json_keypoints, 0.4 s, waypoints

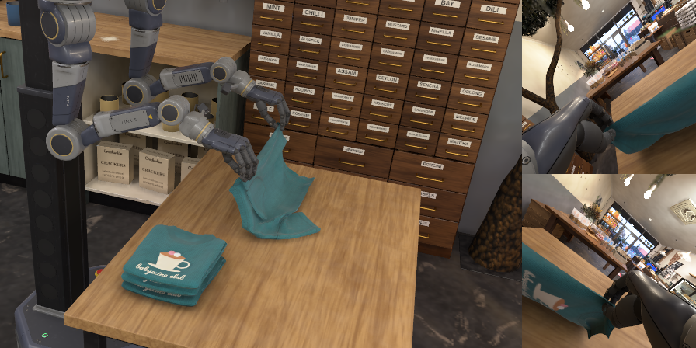R 534 -166 960, 41 0 -91, 91 1 41, 1, tips 16 44 122, 22 60 125, 4 60 125, -13 55 122, -27 57 110. L 529 195 958, 41 1 -91, -91 -1 -41, 0, tips 16 -45 122, 21 -59 126, 4 -56 124, -13 -53 122, -28 -54 110. Base. Camera 884 -1492 1642, -20 87 -44, 96 27 9
{"right": {"points": [484.8, -166.5, 1069.9, 524.5, -166.3, 956.1, 543.4, -166.1, 964.6], "thumb": [16.4, 44.2, 121.9], "index": [21.6, 59.9, 125.4], "middle": [4.0, 59.8, 124.9], "ring": [-13.0, 54.9, 121.5], "little": [-27.2, 56.9, 109.6]}, "left": {"points": [479.8, 194.8, 1067.8, 519.9, 195.3, 954.3, 538.2, 195.5, 962.5], "thumb": [15.9, -44.8, 121.9], "index": [20.7, -58.6, 125.7], "middle": [4.3, -56.2, 124.4], "ring": [-12.5, -52.9, 121.8], "little": [-27.7, -54.2, 109.5]}, "base": [0.0, 0.0, 0.000]}

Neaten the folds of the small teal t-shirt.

{"right": {"points": [361.3, -169.6, 974.7, 402.6, -170.0, 861.6, 420.8, -169.7, 870.0], "thumb": [17.0, 57.6, 116.1], "index": [20.7, 48.5, 121.2], "middle": [4.5, 54.6, 122.5], "ring": [-12.9, 54.3, 121.3], "little": [-27.1, 56.9, 109.6]}, "left": {"points": [354.4, 192.5, 973.4, 396.2, 192.7, 860.5, 414.3, 192.9, 869.0], "thumb": [17.8, -58.4, 115.9], "index": [20.1, -46.7, 121.4], "middle": [4.0, -53.0, 122.3], "ring": [-12.5, -52.8, 121.8], "little": [-27.6, -54.1, 109.5]}, "base": [0.0, -0.3, 0.000]}
